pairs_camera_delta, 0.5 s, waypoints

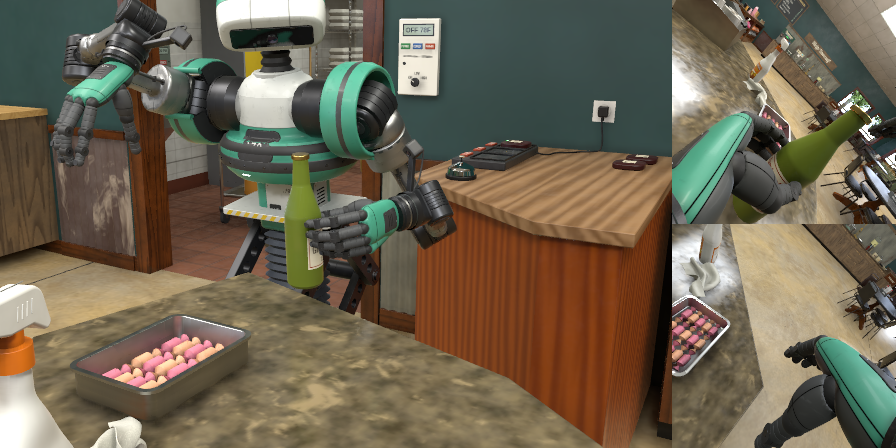R -349 -109 1089, 0 97 26, -51 22 -83, 96, tips 15 -12 123, 21 106 124, 4 106 125, -13 107 122, -28 104 102. L -33 -3 1149, -99 10 9, 6 -26 96, 45, tips 14 -19 124, 21 -79 125, 4 -78 125, -12 -76 121, -27 -74 109. Camera 454, 0 -97 -26

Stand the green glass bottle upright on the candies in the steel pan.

R: position x=+0 y=+0 z=+0 | L: position x=-15 y=-1 z=-19 rotation rx=+0.0 ry=-3.0 rz=-0.6 grip=-15 thumb thumb_x=+7 thumb_y=-46 thumb_z=-19 index index_x=-1 index_y=+30 index_z=-8 middle middle_x=+1 middle_y=+18 middle_z=-5 ring ring_x=+0 ring_y=+6 ring_z=-1 little little_x=+0 little_y=+3 little_z=+0
